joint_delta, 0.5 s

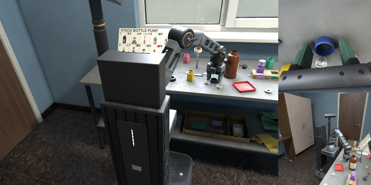R joints 36 29 94 0 57 -11, 450 -288 22, 0 -1 -100, -42 -91 0, 60. Torso joints 293. Base. Camera -761 -269 682, 78 32 -54, 34 -94 -7

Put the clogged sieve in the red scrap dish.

R496454448500597491474
